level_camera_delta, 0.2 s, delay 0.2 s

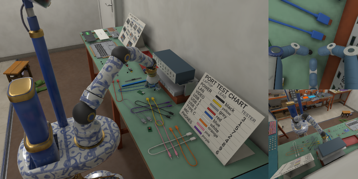R 120 899 1310, 14 94 32, 98 -17 8, 23, tips 0 -19 132, 17 10 132, -17 10 132. Base. Camera 1722, -2 57 82, 100 3 0

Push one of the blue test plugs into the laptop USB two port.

R470480501510540493495t500501500i500499500m501499500 B500500500
